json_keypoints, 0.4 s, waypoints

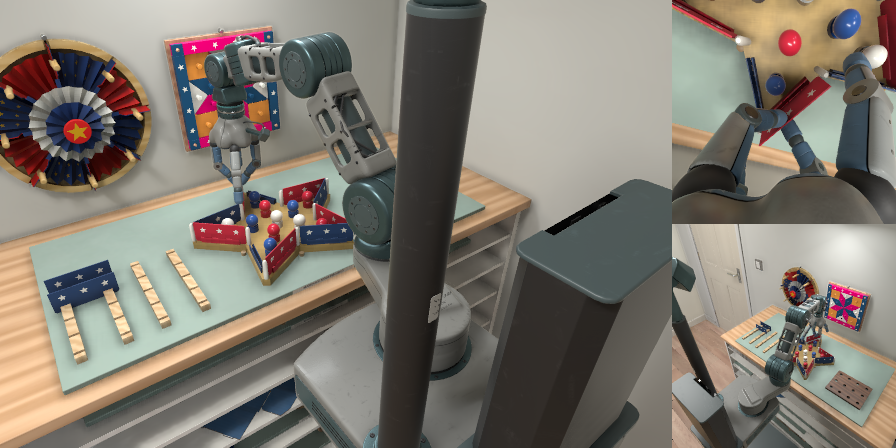R 669 18 98, 0 3 -100, 44 90 2, 0, tips 0 -8 156, 98 0 156, 0 6 156, -97 0 156. Base. Camera -294 425 630, 68 -49 -55, -59 -81 -1
{"arm": {"points": [668.9, 14.6, 218.2, 664.2, 9.0, 98.0, 673.0, 27.0, 98.5], "thumb": [0.0, -7.7, 155.8], "index": [97.6, 0.0, 156.2], "middle": [0.0, 6.4, 156.5], "ring": [-97.1, 0.0, 156.2]}, "base": [0.0, 0.0, 0.000]}

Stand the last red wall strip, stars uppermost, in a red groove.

{"arm": {"points": [668.6, 14.9, 191.8, 663.9, 9.3, 71.6, 672.7, 27.3, 72.1], "thumb": [0.0, 13.0, 141.4], "index": [97.9, 0.0, 155.9], "middle": [0.0, -26.0, 129.8], "ring": [-97.0, 0.0, 156.3]}}
